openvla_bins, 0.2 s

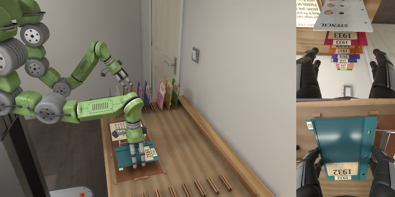R -53 244 941, 4 88 47, -24 -45 86, 121, tips 18 -69 147, 18 68 147, -18 68 147, -18 -68 147. L -129 -103 1284, 55 66 50, -25 -45 86, 126, tips 18 77 145, 18 -76 145, -18 -77 145, -18 76 145. Base. Camera 719, -1 -89 -46

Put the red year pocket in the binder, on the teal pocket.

129 133 131 130 129 130 214 128 128 128 128 128 128 128 128 128 128 128 128 131 138 135 128 128 128 255 128 128 128 128 128 128 128 128 128 128 128 128 128 128 128
